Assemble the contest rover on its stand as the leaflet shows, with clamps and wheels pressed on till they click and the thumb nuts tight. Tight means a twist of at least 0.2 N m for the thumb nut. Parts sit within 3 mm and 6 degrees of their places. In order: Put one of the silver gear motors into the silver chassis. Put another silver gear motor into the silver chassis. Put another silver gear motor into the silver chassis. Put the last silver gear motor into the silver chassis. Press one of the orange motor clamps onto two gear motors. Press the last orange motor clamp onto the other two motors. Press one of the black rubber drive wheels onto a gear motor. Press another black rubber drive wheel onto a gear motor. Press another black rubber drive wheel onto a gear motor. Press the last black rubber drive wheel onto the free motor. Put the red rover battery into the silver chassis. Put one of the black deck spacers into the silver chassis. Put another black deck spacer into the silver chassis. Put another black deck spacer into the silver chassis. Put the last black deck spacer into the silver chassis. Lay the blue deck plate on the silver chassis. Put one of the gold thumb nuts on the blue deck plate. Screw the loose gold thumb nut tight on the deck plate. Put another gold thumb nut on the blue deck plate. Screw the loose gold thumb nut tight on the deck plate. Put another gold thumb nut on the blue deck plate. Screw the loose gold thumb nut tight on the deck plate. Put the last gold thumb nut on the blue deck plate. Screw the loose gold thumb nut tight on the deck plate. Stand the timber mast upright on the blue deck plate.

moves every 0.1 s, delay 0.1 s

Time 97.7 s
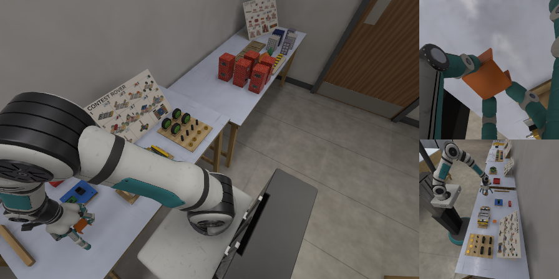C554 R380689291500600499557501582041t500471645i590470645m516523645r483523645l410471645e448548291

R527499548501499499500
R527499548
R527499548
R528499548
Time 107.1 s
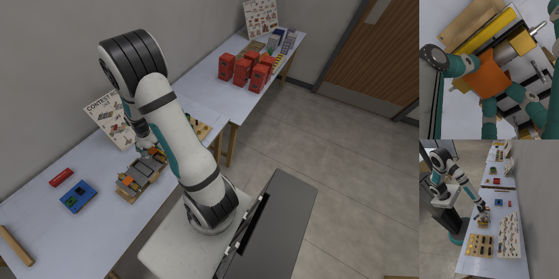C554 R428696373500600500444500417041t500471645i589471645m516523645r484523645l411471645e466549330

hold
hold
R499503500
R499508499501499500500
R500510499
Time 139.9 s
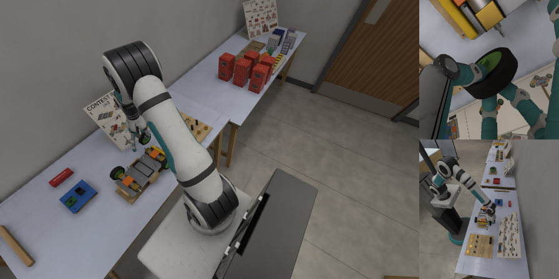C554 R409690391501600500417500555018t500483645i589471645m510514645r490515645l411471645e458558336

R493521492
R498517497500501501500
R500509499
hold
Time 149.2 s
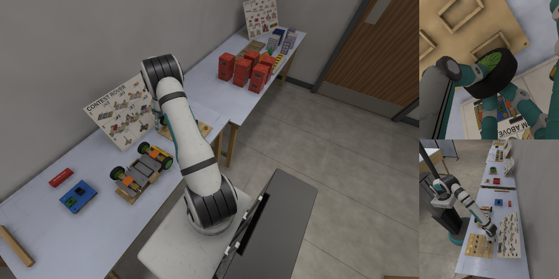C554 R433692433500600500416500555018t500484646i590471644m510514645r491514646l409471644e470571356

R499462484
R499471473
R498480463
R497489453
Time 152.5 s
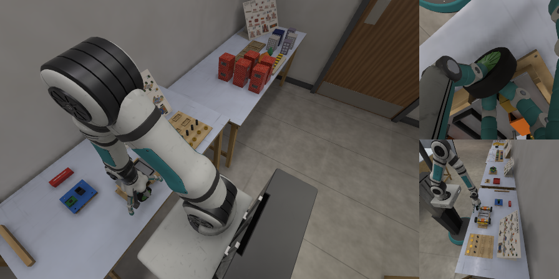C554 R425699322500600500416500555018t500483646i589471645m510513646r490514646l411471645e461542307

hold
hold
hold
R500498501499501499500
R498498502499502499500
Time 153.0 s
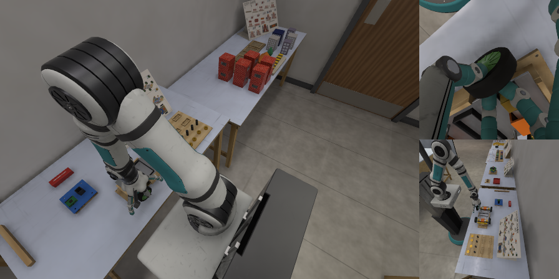C554 R425699322500600500416501555018t500483646i589471645m510513646r490514646l411471645e460542307

R497499503499502499500
R497499504
R496499504
R496499504
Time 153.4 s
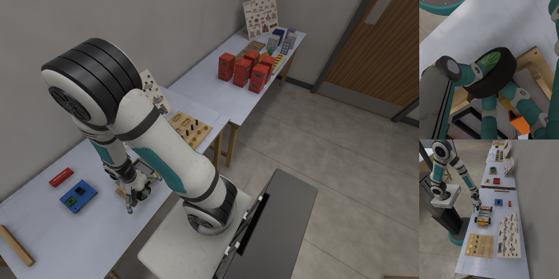C554 R423699323502600499418502557018t500483646i589471645m510513645r490514646l411471645e459543308

R495499505
R493499506
R493499505
R494499505
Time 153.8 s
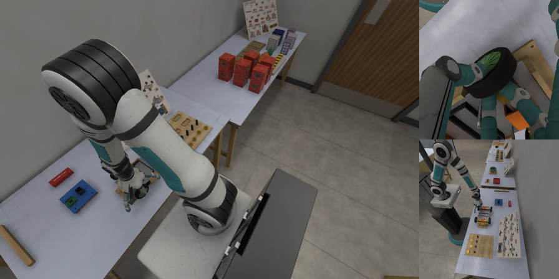C554 R421699325502600498418503557018t500483646i589471645m510513645r490513645l411471645e458544309

R500499501m499489495r501489495
R505499498
hold
R503499499t500518489m499490495
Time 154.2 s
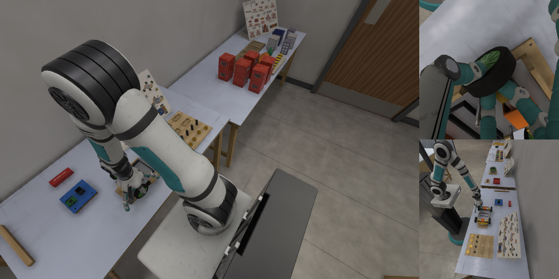C554 R421699325502600499418502557017t500482646i589471645m511512645r490512645l411471645e459543309

hold
hold
Rt500509496m500494498r500494498
R501499500t500499500m500499500r500499500
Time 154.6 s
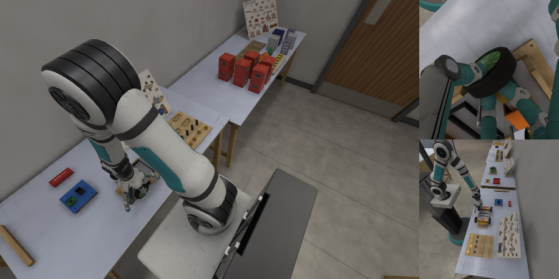C554 R421699325502600499418502557018t500482646i589471645m511513646r490513646l411471645e459543308

Rm501500500r499500500
Rt500499500m501500500r499500500
Rm501501499r499501499
Rt500499500i502499499m502501500r498501500l498499499
Rt500497500m503503500r497503500
Rm503503500r497503500
Rm502502500r498502500
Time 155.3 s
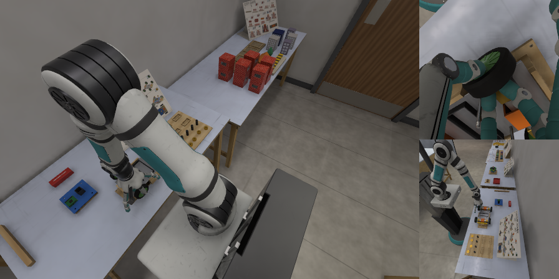C554 R421699325502600499418502557025t500478647i591471644m513516646r488516646l409471644e459543308

Ri508497496l492497496
R501495501i512496493m500501501r500501501l487496493
R502489501i513496492m500502501l487496492
R502483500i512496492l488496491
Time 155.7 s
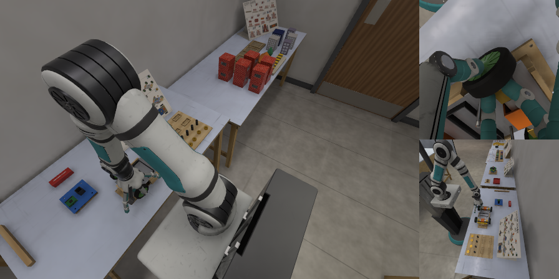C554 R421697325502600499418502557029t500477647i599468639m514517646r486518646l400467639e460542308

R502479500i509497493r500501500l492497493
R501480500i507498494l493498494
R501483500l495499496
R501487500l497499497
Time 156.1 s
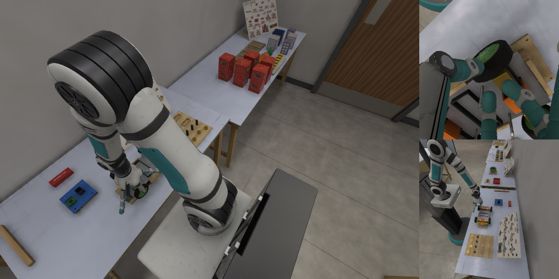C554 R421689325502600499418502557030t500477647i608465633m514519646r486519647l390464631e467538305

R501491501
R501495501
Rl497499497
R501499500l496499496
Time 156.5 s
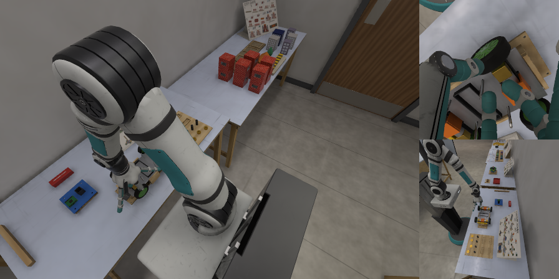C554 R421686325502600499418502557030t500477647i609465633m514519646r486519647l391465633e469537304

hold
B500501500
B503507500
B509519500
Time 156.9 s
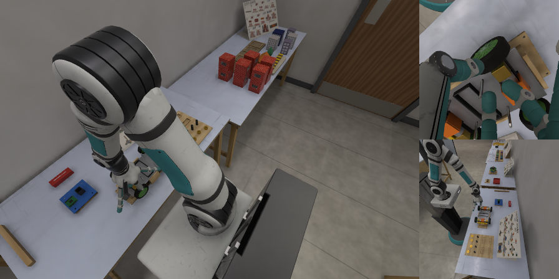C554 R420686325502600498418502557030t500477647i609465633m514519646r486519647l390464632e468537303

B515532500
B520542500
B523550500
B525553499
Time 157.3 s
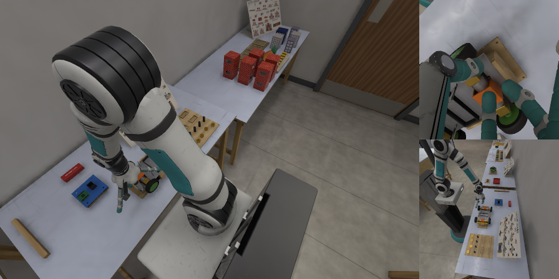C554 R420686325502600498418502557030t500477647i609465633m514519646r486519647l390464632e469537303

B524553499
B522549500
B519541500
B514530500
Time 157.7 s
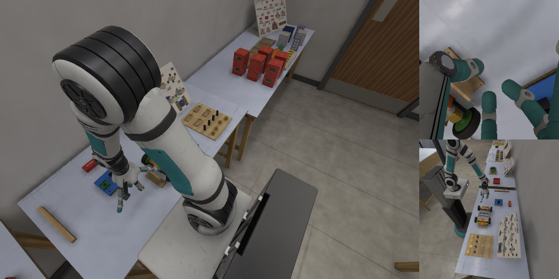C554 R421686325502600499418502557030t500477647i609465633m514519646r486519647l390465632e470537305

B508518500
hold
R503499501
hold
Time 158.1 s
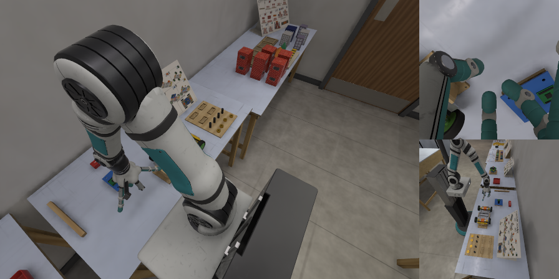C554 R421686325502600499418502557030t500477647i609465633m514519646r486519647l390465632e470537304

hold
hold
hold
hold
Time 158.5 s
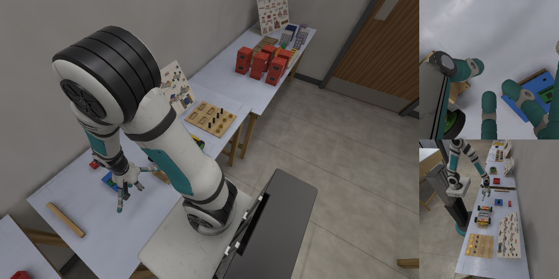C554 R421686325502600499418502557030t500477647i609465633m514519646r486519647l390465632e469537304

hold
R494501505t500497500m501502500r499502500
R485504511t500494500m503505500r497505500
R476507518t500491500m505508500r495507500
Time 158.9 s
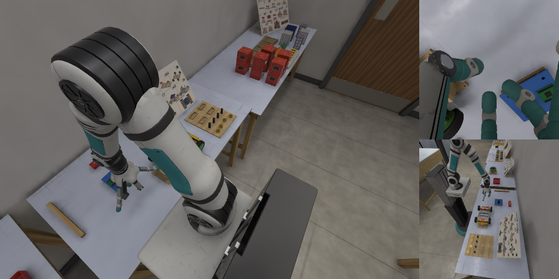C554 R417687327502600499418502557035t500474647i609465633m515520646r485521646l390465632e466539305

R468509523t500491500m506508500r494508500
R461511527
R457512530
R456512530501500501500
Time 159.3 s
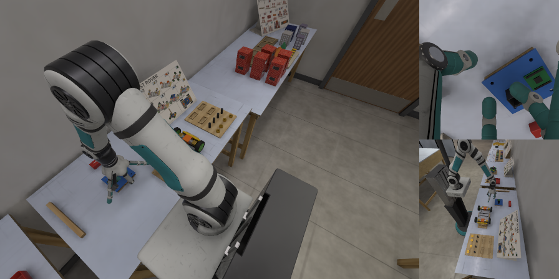C554 R401692338502600498418503557053t500466647i609465633m520528646r480528646l390465632e454548313

R457512530
R457511530
R456511531
R456512531501501502500
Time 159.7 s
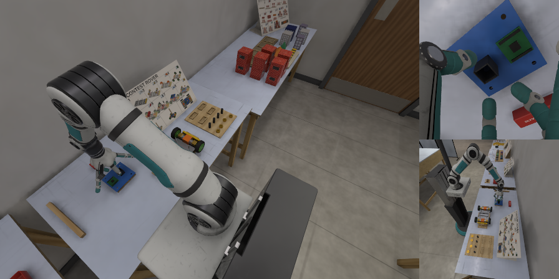C554 R381698351502600499418502557054t500465647i609465633m521528646r480528647l390465632e442561320

R456512530
R456512530
R457512529
R461511527
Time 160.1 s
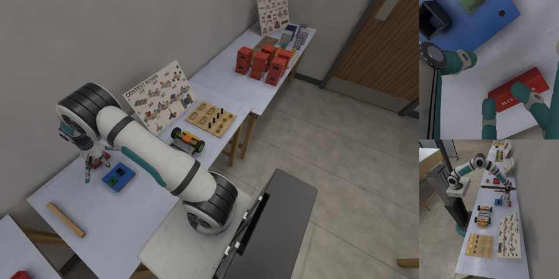C554 R361704364501600499418502557054t500465647i609465633m521528646r479528647l390465632e432579326

R465509524
R474506518
R484504512
R493501506
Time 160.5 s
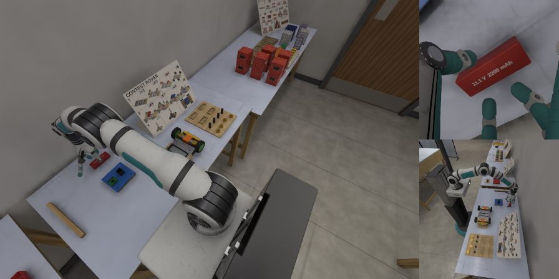C554 R349707372501600499418501557054t500465647i609465633m521528646r479528647l390465632e427595330

hold
hold
hold
R502507501500500501500t500501500i504498496m499499500r501499500l497499497
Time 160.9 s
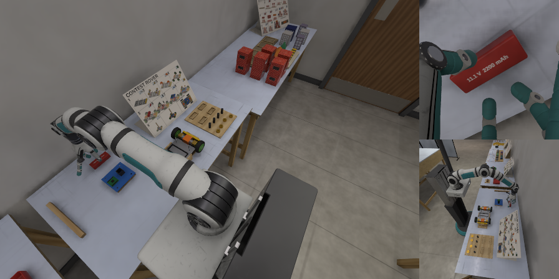C554 R348707373501600500418501557054t500465647i609465633m521528646r479528647l390465632e427596330

R503515502t500504499m498498499r501498499
R503519501t500510496i501499499m495493497r505493497l499500499
R502516501501500501500t500503500i503499497m499498500r501498500l497499497
R502509500t500501500
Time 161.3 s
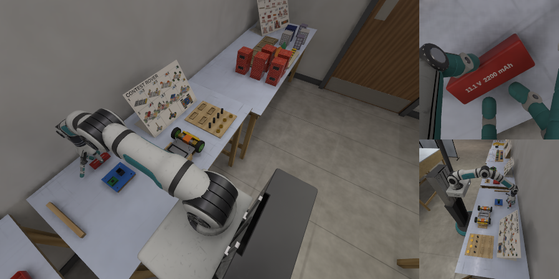C554 R349715373500600500418500557042t500472645i610464632m517524645r482524645l391465633e426601331

Rt500505498i501500499m497496499r503496499l499499499
Rt500515494i498501502m492489495r508489495l502500502
Rt500513494i494502505m493490495r507490495l506502505
Rt500513494i494502505m493490495r506490495l507502505
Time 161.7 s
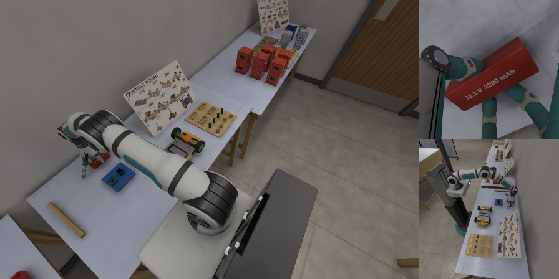C554 R349716373499600500418499557037t500475644i607465634m515522645r485522645l393465634e426601331

Rt500513494i494502505m493489495r506490495l506502505
Rt500515493i495502503r507489495l506502504
Ri497501502m494488495l506502504
Ri497501502l504501502
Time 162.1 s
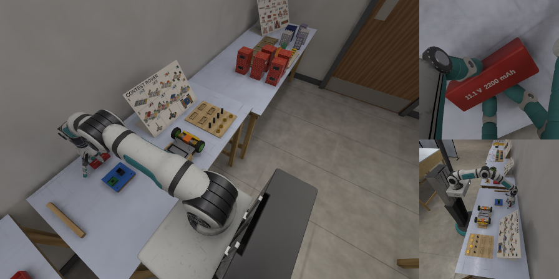C554 R349716373499600500418499557036t500475644i600467640m515522645r485522645l401468640e426601331

Ri495502503m494488494r506488495l504501502
Rl504501502
R501494500l505502503
R501489500i496501502r505488494l505502502
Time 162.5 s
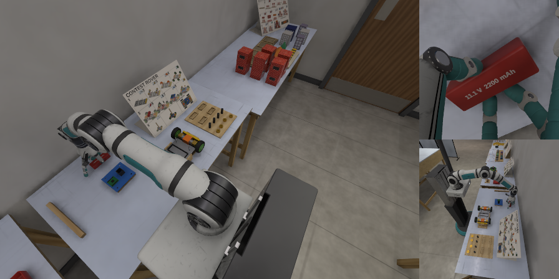C554 R349715373499600500418499557036t500475645i595469642m515522645r485522645l406469643e427600330

R501482500
R502476500i497501502m495488494l503501501
R502468501t500516492i497501501l502501501
R502462501
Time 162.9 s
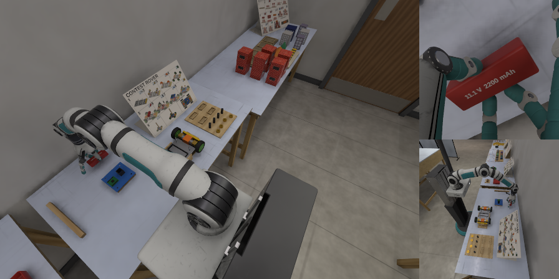C554 R349705373499600501418499557036t500475645i592470644m515521645r485521645l410471644e428593330

R506458501500498500500
R513458501499495500500i498500501r504488495
R523465501499491500500
R533475502500487499500
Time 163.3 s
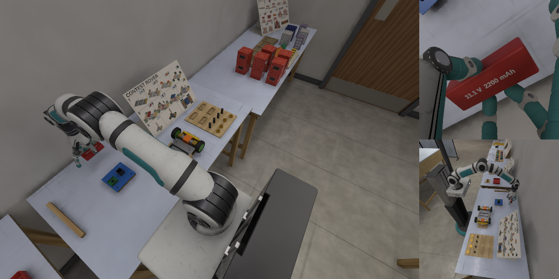C554 R354689374499600500414499551036t500475645i589471645m515521645r485521645l411471645e434579328

R543485503500483499500
R551493503500479499500m496487494
R555497503500477500500
R556498503499477500500
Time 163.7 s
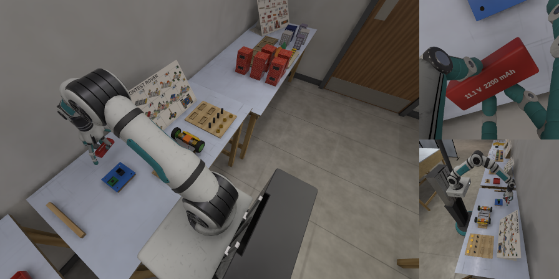C554 R374685375499600500403499523036t500475645i589471645m515521645r485521645l411471645e444564328

R557498503499477499500
R557499504500477499500
R556499504500477499500
R556498503500477499500
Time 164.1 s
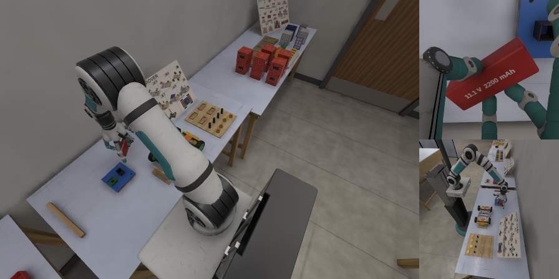C554 R399685376500600499401500488036t500475645i589471645m515521645r485521645l411471645e456553328

R556498503500476499500
R556499503500476499500
R556499503500477499500
R556499503500477499500m497487494r503488494
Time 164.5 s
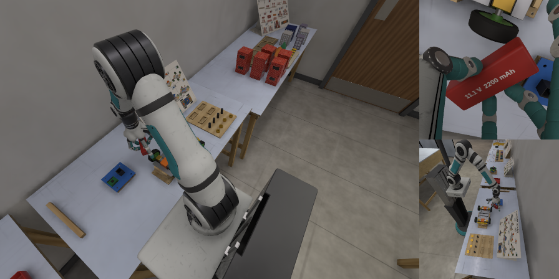C554 R423685378500600500411500454036t500475645i589471645m515521645r485521645l411471645e468546327

R556499503501477499500
R555499502501477499500
R553501502500478499500
R548506503500480499500
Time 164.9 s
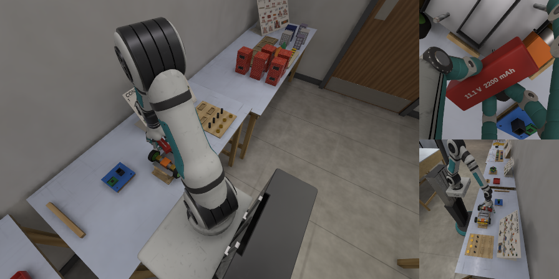C554 R446686379501600500432501427035t500474645i589471645m516521645r485521645l411471645e478542327

R535515502500485499500
R521521501500491500500
R510521500500495500500t500517490m497488495r502488495
R504516500
